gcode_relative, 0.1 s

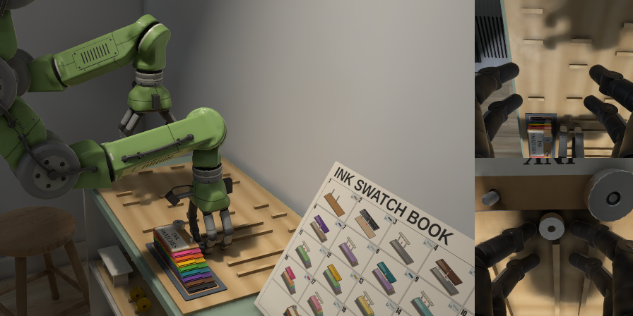R 445 -168 766, 8 0 -100, -1 100 0, 32, tips 19 -24 146, 18 24 147, -18 23 147, -18 -23 147. L 396 64 903, 0 0 -100, 100 0 0, 69, tips 18 42 147, 18 -42 147, -18 -42 147, -18 42 147. Base. Camera -11 -1059 1368, 46 80 -38, 88 -48 5

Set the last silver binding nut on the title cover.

T1 G91 G1 X0.0 Y0.0 Z0.0 A0.0 B0.0 C0.0 S22.1
T1 M100 (thumb) 0.0 6.0 0.0
T1 M100 (index) 0.0 -2.1 0.2
T1 M100 (middle) 0.0 -2.0 0.0
T1 M100 (ring) 0.0 2.0 0.0
T2 G91 G1 X0.0 Y0.0 Z0.0 A0.0 B0.0 C0.0 S69.4
